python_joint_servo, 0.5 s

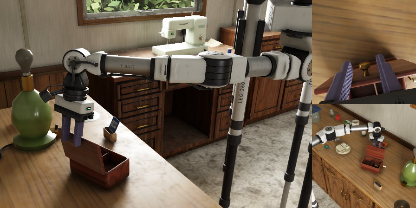R joints 41 95 93 42 94 86 121, 601 -635 173, 17 -8 -98, -42 -91 0, 37. Torso joints 621. Camera 1358 -241 642, -90 -18 -39, -21 98 2
arm.servo_j([0.721, 1.654, 1.621, 0.736, 1.640, 1.497, 2.112])
arm.gripper.move(0.037)
torso.move(0.621)

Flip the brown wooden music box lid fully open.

arm.servo_j([0.701, 1.774, 1.577, 0.803, 1.589, 1.617, 2.074])
arm.gripper.move(0.058)
